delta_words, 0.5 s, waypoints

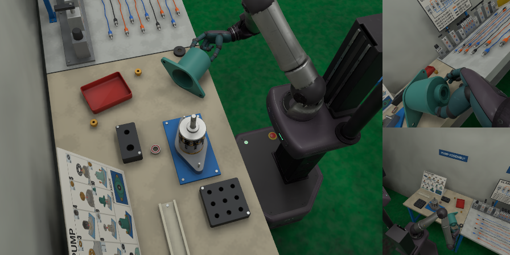R 93 1118 956, -50 29 -82, -85 0 52, 72, tips 15 4 124, 24 90 126, 6 91 126, -10 40 66, -22 39 59. Base. Camera 2022, 4 87 49, 100 -4 0

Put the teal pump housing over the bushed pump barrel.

R left 2 down 2 near 4 close 11t500507501i500497500m500495500r500500500l500500500 B500500500
